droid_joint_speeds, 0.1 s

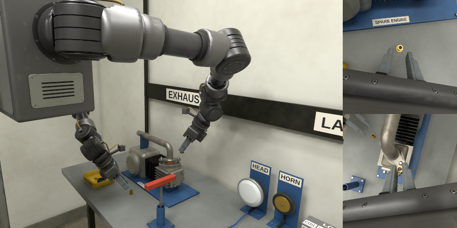R joints 88 20 -126 76 -30 30 -133, 557 -106 198, -17 50 -85, 94 33 0, 11. L joints 50 20 -123 106 6 -66 -88, 371 45 48, 50 -26 -82, -46 -89 0, 26. Torso joints 927. Camera -176 -733 561, 71 67 -22, 69 -72 1

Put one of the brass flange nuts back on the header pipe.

[-0.09, -0.08, 0.01, -0.07, 0.04, -0.05, 0.01, 1.00, -0.05, -0.05, 0.06, -0.19, -0.07, 0.12, 0.03, 0.76, 0.000]
